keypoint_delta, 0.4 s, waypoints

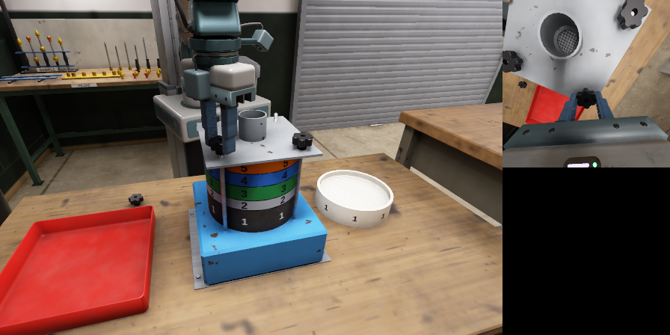R -49 180 398, -1 100 0, 72 0 -70, 33. Base. Camera 461, 0 50 87, 100 -1 0

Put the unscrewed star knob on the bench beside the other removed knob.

R466460519515500500485500500 B500500500
